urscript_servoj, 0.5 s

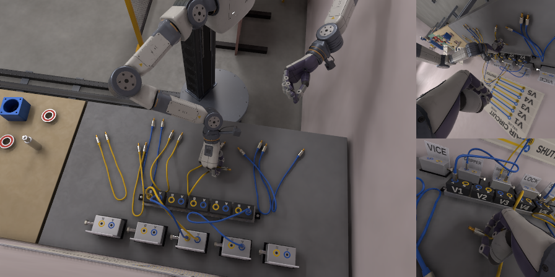R joints 31 88 -63 118 23 -65 135, 450 -503 12, 35 8 -94, 31 -95 4, 0, tips 17 36 106, 19 54 108, 6 43 65, -10 41 58, -21 40 53. L joints 102 10 -99 86 -22 18 5, 539 -250 332, 54 -84 4, 72 48 50, 0, tips 14 -46 122, 22 -51 126, 4 -49 125, -13 -51 122, -28 -53 109. Torso joints 707. Base. Camera 658 -797 1184, -26 29 -92, 76 65 -1
servoj([0.5427, 1.5371, -1.1064, 2.0589, 0.4053, -1.1368, 2.3555]) # right
rq_move(255) # right
set_thumb([0.017, 0.036, 0.106]) # right
set_index([0.019, 0.054, 0.108]) # right
set_middle([0.006, 0.043, 0.065]) # right
set_ring([-0.010, 0.041, 0.058]) # right
set_little([-0.021, 0.040, 0.053]) # right
servoj([1.7721, 0.1709, -1.7315, 1.5081, -0.3878, 0.3105, 0.0854]) # left
rq_move(255) # left
set_thumb([0.014, -0.046, 0.122]) # left
set_index([0.022, -0.051, 0.126]) # left
set_middle([0.004, -0.049, 0.125]) # left
set_ring([-0.013, -0.051, 0.122]) # left
set_little([-0.028, -0.053, 0.109]) # left
set_torso([0.707])
set_base([0.000, 0.000, 0.0000])

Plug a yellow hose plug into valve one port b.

servoj([0.5276, 1.5168, -1.1168, 2.0378, 0.3779, -1.1264, 2.3727]) # right
rq_move(241) # right
set_thumb([0.018, 0.030, 0.106]) # right
set_index([0.018, 0.063, 0.108]) # right
set_middle([0.006, 0.045, 0.071]) # right
set_ring([-0.010, 0.041, 0.061]) # right
set_little([-0.020, 0.039, 0.057]) # right
servoj([1.7724, 0.1719, -1.7317, 1.5100, -0.3878, 0.3096, 0.0855]) # left
rq_move(254) # left
set_thumb([0.019, -0.068, 0.111]) # left
set_index([0.019, -0.035, 0.119]) # left
set_middle([0.005, -0.044, 0.122]) # left
set_ring([-0.013, -0.052, 0.122]) # left
set_little([-0.027, -0.053, 0.109]) # left
set_base([0.000, 0.000, -0.0002])
